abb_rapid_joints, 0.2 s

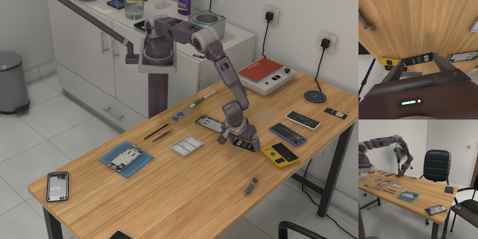R joints -28 71 14 69 21 52 52, 430 331 64, -41 32 -85, -55 -83 -5, 93. Camera 1795 29 1150, -81 3 -58, 2 100 3
MoveAbsJ [-28.1,70.8,14.0,69.5,21.1,52.2,51.9], vmax, fine, tool0;
g_MoveTo 92.7;

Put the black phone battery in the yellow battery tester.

MoveAbsJ [-36.0,71.9,11.6,65.5,25.7,46.7,66.4], vmax, fine, tool0;
g_MoveTo 83.5;
